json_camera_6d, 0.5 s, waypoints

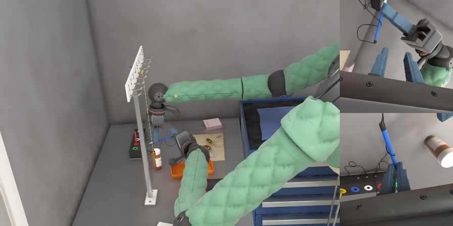R -62 112 1980, -8 93 37, 10 38 -92, 6. L 17 88 1904, -43 -37 82, -31 -79 -52, 32. Base. Camera 1055, -10 -89 -44
{"right": {"position": [-0.062, 0.112, 1.980], "rotation": [0.992, 0.034, 0.119, 0.097, 0.377, -0.921], "gripper": 0.006}, "left": {"position": [0.017, 0.088, 1.904], "rotation": [-0.849, 0.478, -0.224, -0.310, -0.795, -0.522], "gripper": 0.032}, "base": [0.000, 0.000, 0.000]}

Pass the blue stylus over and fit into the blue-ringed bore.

{"right": {"position": [-0.059, 0.076, 1.963], "rotation": [0.991, -0.117, 0.071, 0.105, 0.313, -0.944], "gripper": 0.000}, "left": {"position": [0.019, 0.081, 1.923], "rotation": [-0.826, 0.534, -0.180, -0.375, -0.758, -0.533], "gripper": 0.032}, "base": [0.000, 0.000, 0.000]}
